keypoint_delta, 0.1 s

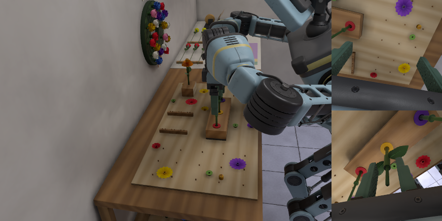R 157 590 1056, 0 100 0, 70 0 71, 31. L 118 503 839, 0 100 1, -26 0 -96, 110. Base. Camera 1545, -5 53 85, 99 10 0

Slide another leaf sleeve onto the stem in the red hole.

R500488500 L500500500 B500500500
